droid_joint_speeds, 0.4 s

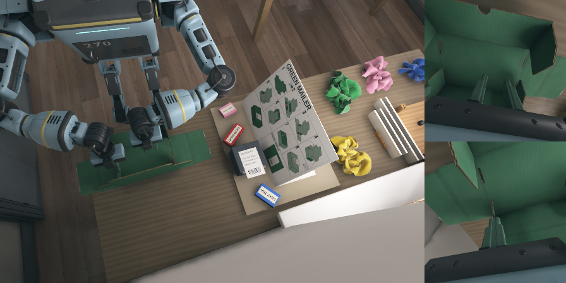R joints 103 23 -93 95 64 -78 71, 541 -65 87, 27 2 -96, -8 100 0, 0. L joints 97 24 -86 101 70 -89 80, 477 72 88, 9 1 -100, -6 100 0, 32. Torso joints 433. Base. Camera 862 177 1095, -34 13 -93, 20 98 7

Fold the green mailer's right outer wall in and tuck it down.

[0.00, 0.00, 0.00, 0.00, 0.00, 0.00, 0.00, 1.00, 0.02, 0.47, 0.13, 0.63, 0.16, -0.16, 0.16, 1.00, 0.000, 0.000, 0.000, 0.000]
